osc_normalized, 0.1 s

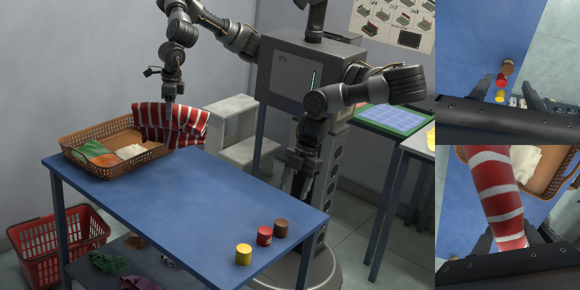R 531 -230 243, 0 0 -100, -78 -63 0, 59. L 478 270 147, 26 0 -97, 1 100 0, 64. Base. Camera 1591 918 947, -67 -58 -47, -68 73 7

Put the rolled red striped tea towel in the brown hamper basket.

[0.023, -0.049, 0.000, -0.002, 0.003, 0.067, 0.10, 0.000, 0.000, 0.000, 0.000, 0.000, 0.000, -0.17, 0.000, 0.000, 0.000]
